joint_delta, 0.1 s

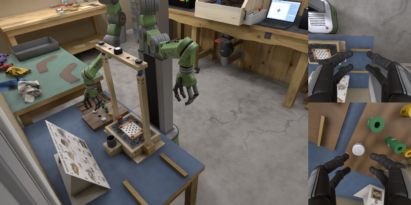R joints -20 -18 41 51 23 -74 -80, 440 -59 746, 18 10 -98, -49 87 0, 46, tips 19 -31 146, 18 31 146, -18 31 147, -18 -31 146. L joints 70 -3 78 36 58 -146 -101, 240 632 1060, 0 0 -100, 0 100 0, 30, tips 18 23 147, 18 -23 147, -18 -23 147, -18 23 146. Torso joints 821. Base. Camera 872 1175 1663, -50 -62 -60, -75 66 -6

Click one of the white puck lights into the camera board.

R501511489490497511495501t500500500i500500500m500500500r500500500 L500500500500500500500499t500500500i500500500m500500500r500500500
